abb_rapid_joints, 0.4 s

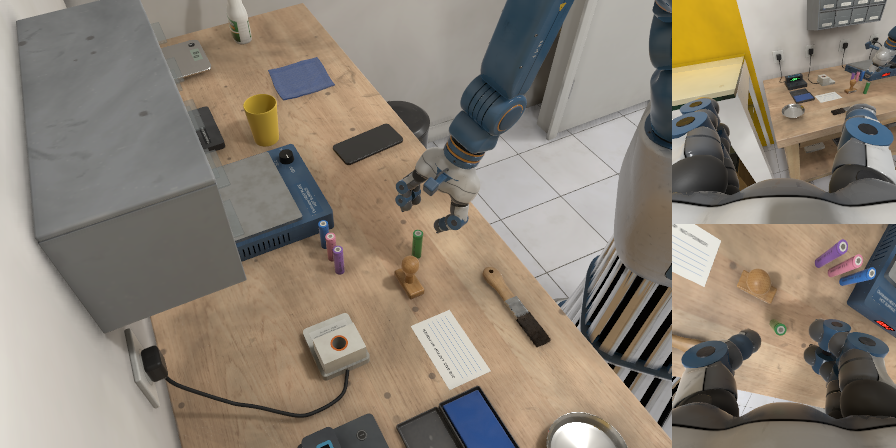R joints 17 26 -42 133 161 14 -103, 271 -502 133, 23 -33 -92, -36 -91 23, 43, tips 0 -34 116, 15 32 117, -15 32 117. L joints 24 33 -9 143 -89 -74 81, 373 116 278, 53 -84 -7, -85 -53 -6, 115, tips 0 72 116, 15 -71 117, -15 -71 117. Torso joints 309. Camera 910 -371 837, -60 -29 -75, -37 93 -6
T_ROB_R: MoveAbsJ [16.7,26.3,-42.4,132.8,161.4,13.8,-103.4], vmax, fine, tool0;
T_ROB_R: g_MoveTo 43.2;
T_ROB_R: Set_thumb [0.0,-33.7,115.7];
T_ROB_R: Set_index [15.3,32.1,116.9];
T_ROB_R: Set_middle [-15.3,32.1,116.9];
T_ROB_L: MoveAbsJ [24.2,32.7,-9.4,142.8,-89.0,-74.1,80.8], vmax, fine, tool0;
T_ROB_L: g_MoveTo 114.6;
T_ROB_L: Set_thumb [0.0,72.0,115.6];
T_ROB_L: Set_index [15.2,-70.7,117.3];
T_ROB_L: Set_middle [-15.2,-70.7,117.3];
Set_torso [309.1];

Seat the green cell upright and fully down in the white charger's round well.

T_ROB_R: MoveAbsJ [17.9,30.7,-42.5,131.5,156.8,16.8,-97.4], vmax, fine, tool0;
T_ROB_R: g_MoveTo 34.2;
T_ROB_R: Set_thumb [0.0,-28.7,115.7];
T_ROB_R: Set_index [15.3,28.1,116.9];
T_ROB_R: Set_middle [-15.3,28.1,116.9];
T_ROB_L: MoveAbsJ [24.2,32.7,-9.3,142.7,-88.9,-74.1,80.9], vmax, fine, tool0;
